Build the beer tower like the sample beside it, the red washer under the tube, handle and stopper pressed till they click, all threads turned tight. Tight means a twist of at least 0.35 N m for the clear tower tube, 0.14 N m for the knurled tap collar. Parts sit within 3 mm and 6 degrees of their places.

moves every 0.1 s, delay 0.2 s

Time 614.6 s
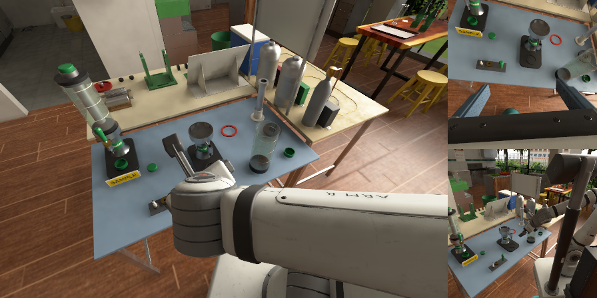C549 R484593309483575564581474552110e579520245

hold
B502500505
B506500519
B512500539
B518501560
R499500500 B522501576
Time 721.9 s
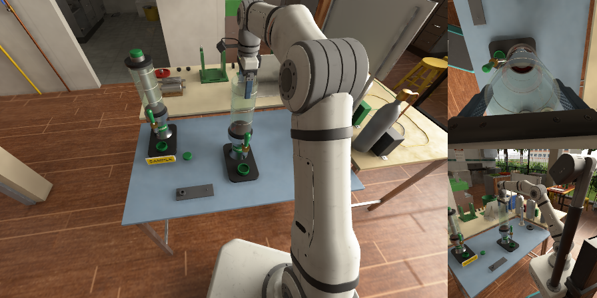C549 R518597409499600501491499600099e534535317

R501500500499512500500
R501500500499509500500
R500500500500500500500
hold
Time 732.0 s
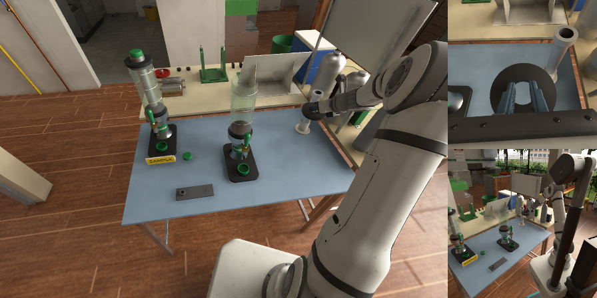C549 R595622420483569570597499525023e570532308

R466454496
R464455496500498500500
R463457496500498500500
R461459495500497500500
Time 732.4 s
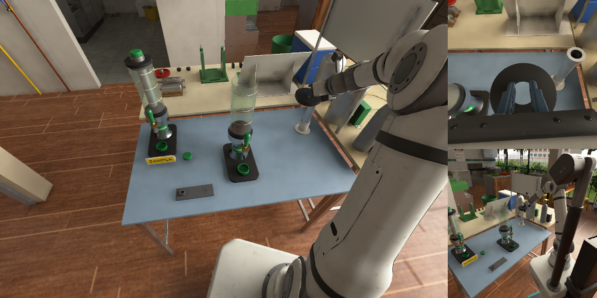C549 R583605418482569570597500526023e563526300

R458461495500496500500
R455463495500495500500
R453467495500495500500
R451472494500494500500
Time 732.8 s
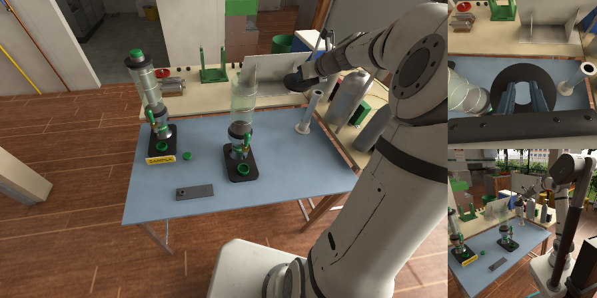C549 R563586416478569569595499531023e553519289

R448477494500493501500
R445484494500492501500
R445492494500492500500
R452501494500492500500
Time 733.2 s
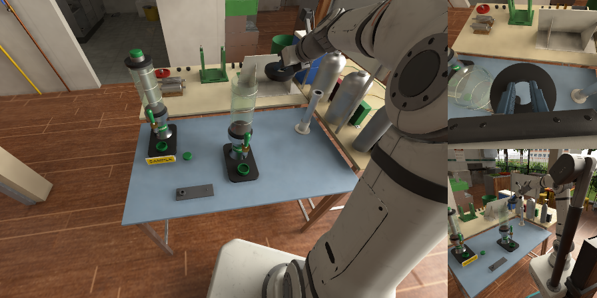C549 R542577414471569566592500540023e548517284

R462508495500494500500
R477511497500496501500
R489511498
R497506499
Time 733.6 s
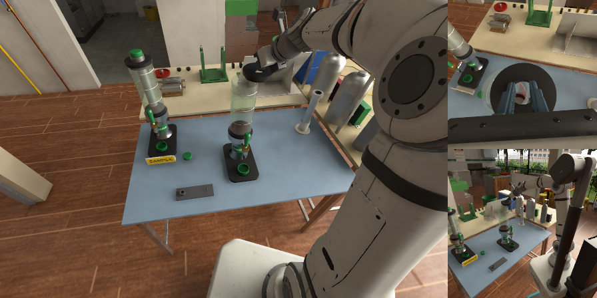C549 R526578412467570564588499547023e545517283

hold
hold
hold
hold
hold
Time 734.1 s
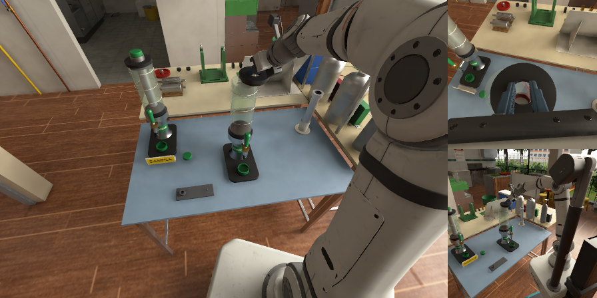C549 R524581411465569563588500548023e545517284

hold
hold
hold
hold
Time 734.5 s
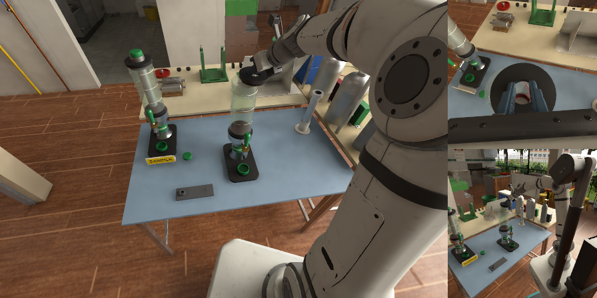C549 R524581411465569563588500548022e545517284

hold
hold
hold
hold
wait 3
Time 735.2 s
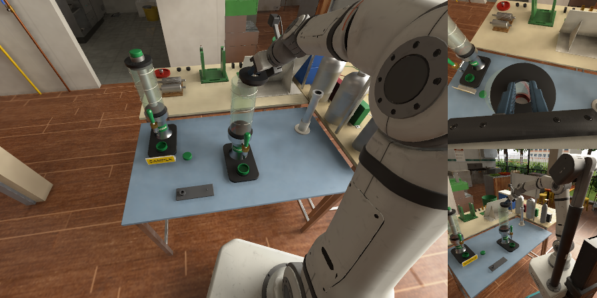C549 R524581411465569563588500548021e545517284

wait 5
R498500500501500499500
R496500500501500498500
R495499499
R495499499502500500500
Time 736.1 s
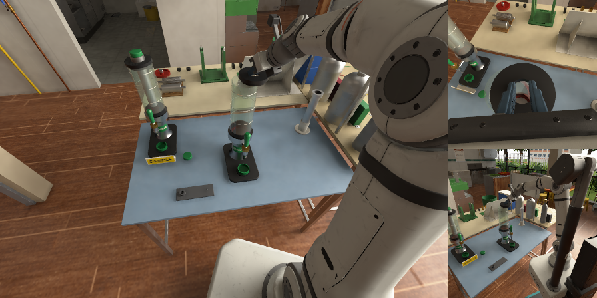C549 R524581411466569564588499548021e544517284

R494499499
R494500500502500501500
R494499500502500501500
R495500500502500501500
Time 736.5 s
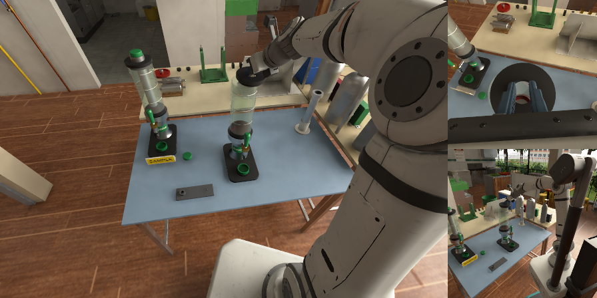C549 R521581411466568565588498548021e544517283

R494499499502500501500
R494500499502500501500
R495500499502500501500
R495500499
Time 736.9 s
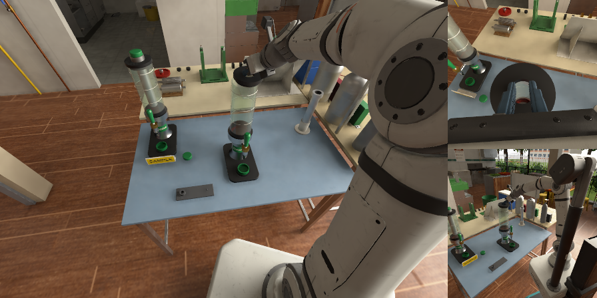C549 R519581411465566567588498548021e543517282

R495500500501500501500
R495502500
R497503500
R499503499
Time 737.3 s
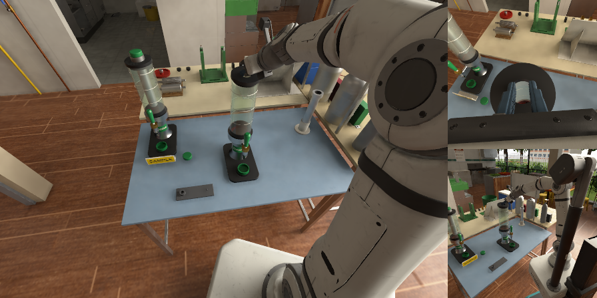C549 R517581411465564568588498548021e543517282

R500504499498500499500
R500505499496500498500
R500507500495500497500
R500509500495499496500
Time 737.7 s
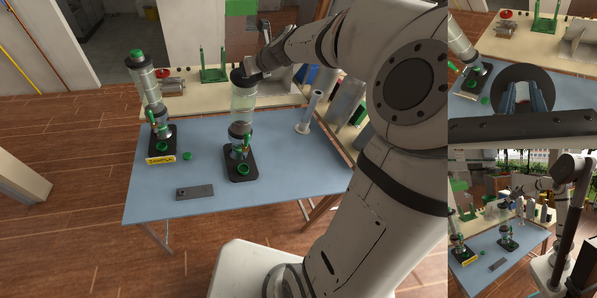C549 R517582411465565567588498547021e543517283

R500500500501500500500
R500500500502500501500
hold
hold
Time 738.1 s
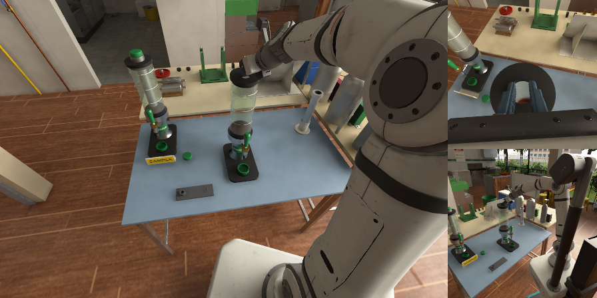C549 R517582411465566567588499547021e543517283

hold
hold
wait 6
R500499500499500499500
R501498500497500499500
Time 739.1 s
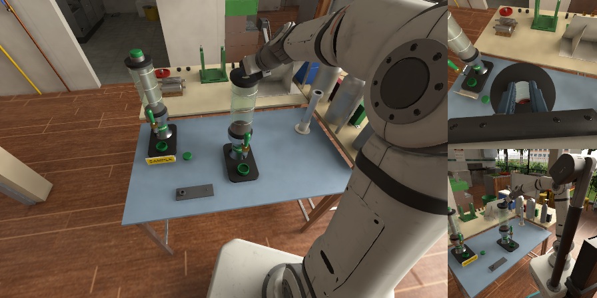C549 R517582411465566567588499547021e543517283

R500497499497500499500
R501497499497500499500
hold
R500499500
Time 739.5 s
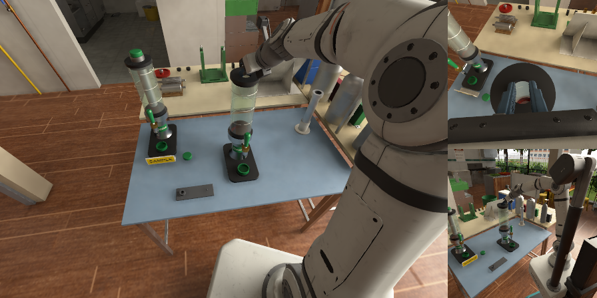C549 R517581411466569564588499547021e543517283

hold
hold
hold
hold
hold
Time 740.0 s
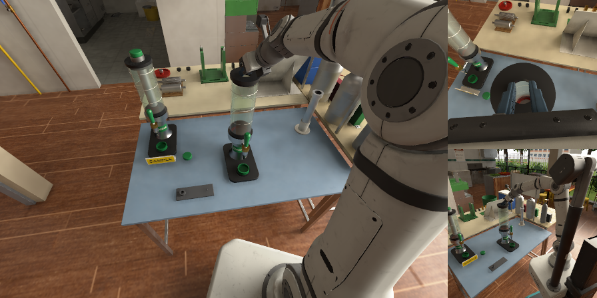C549 R517581411466569563588499548021e543517284

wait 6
R500499500501500500500
R500499500503500501500
R500500500505500501500
R500500499505500502500
R501501499504500502500
R501503499
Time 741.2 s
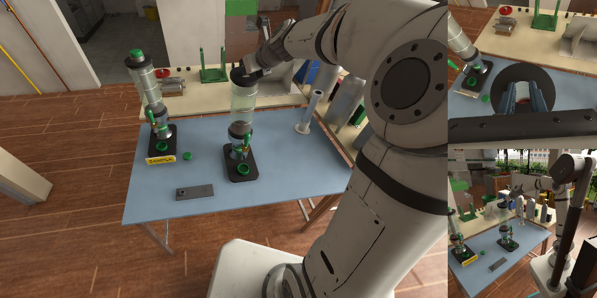C549 R517581411465565567588498548021e543517282

R501504499499500499500
R499504499497499498500
R499504500496500498500
R500505501495500498500
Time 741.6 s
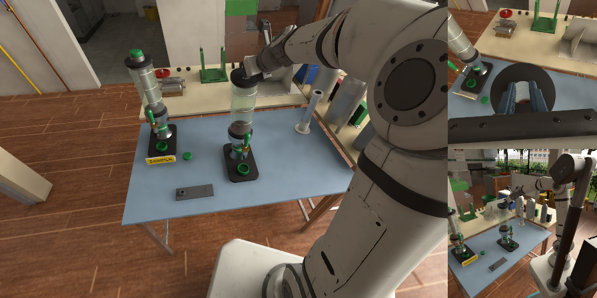C549 R517582411465565567588498548021e543517282

R500504501496500498500
R500503501
R500503500
hold
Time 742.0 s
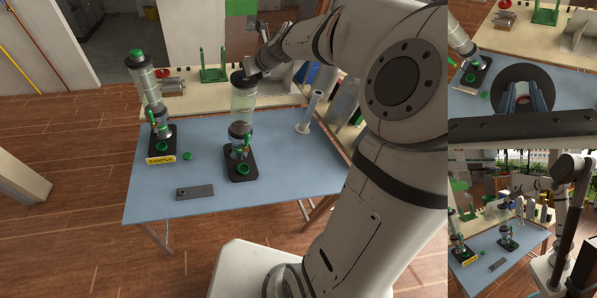C549 R517584411467570563588498548021e542517284

hold
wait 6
R500500500499500500490
hold
R500500500500500500495
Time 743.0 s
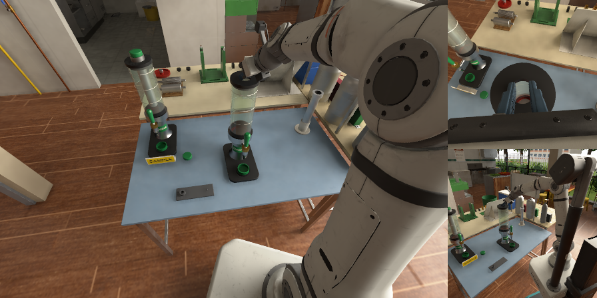C549 R517585411467570564588498548021e542517285

hold
hold
hold
hold
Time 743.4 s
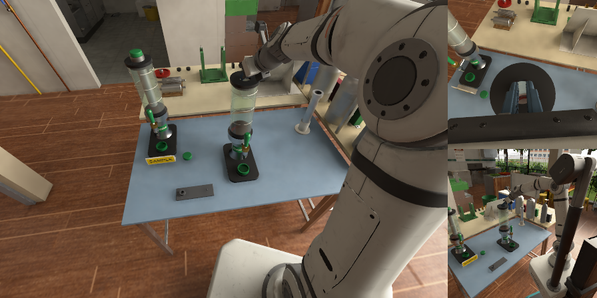C549 R517585411467570563588498548013e542517285

hold
R502495495
R505490491500501500500
R508485488
R513484490500502500540
R524484500500504500540
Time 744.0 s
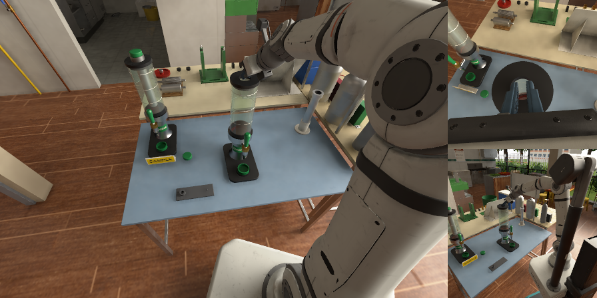C549 R519581408468570564588498547013e543516281

R536485510500506500540
R545490519500507501540
R550495524500508501540
R552499527500508500535
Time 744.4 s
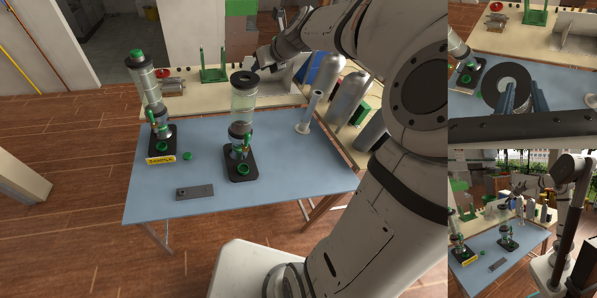C549 R530575410471570566591498542031e544516279

R552503528501507500500
R550507529501506500500
R550511529501506500500
R549514528501505500500
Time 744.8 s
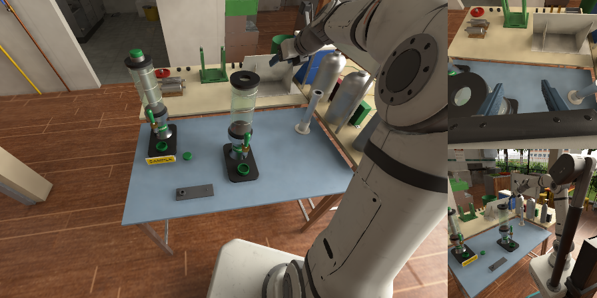C549 R553576422478569569595499531070e551520292

R548517528501505500500
R546519527501504500500
R545522527501503500500
R544525526501503500500
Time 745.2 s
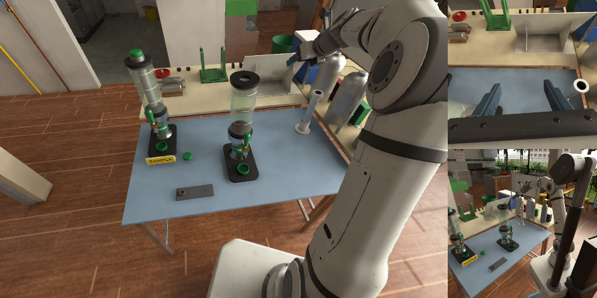C549 R573583434483569570597499525070e558527305

R543528526
R542530525500502501500
R541532525501503501500
R539535524
